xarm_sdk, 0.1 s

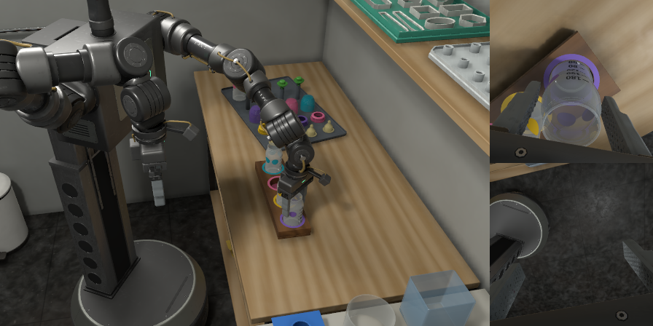R 394 -361 1179, 0 1 -100, 53 -85 0, 110. L 626 -13 887, 0 0 -100, -36 -93 0, 67. Base. Camera 851 -1063 1855, -27 75 -61, 94 34 1
right.set_servo_cartesian([394.3, -361.2, 1179.3, -179.8, -0.3, 32.3])
right.set_gripper_position(850)
left.set_servo_cartesian([625.8, -12.9, 886.7, 179.8, 0.0, -20.8])
left.set_gripper_position(521)
base.move(0.0, 0.0, 0.0)

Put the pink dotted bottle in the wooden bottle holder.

right.set_servo_cartesian([394.1, -361.3, 1179.4, -179.8, -0.3, 32.3])
left.set_servo_cartesian([626.0, -13.1, 899.5, 179.8, 0.0, -20.8])
base.move(0.1, 0.0, 0.0)
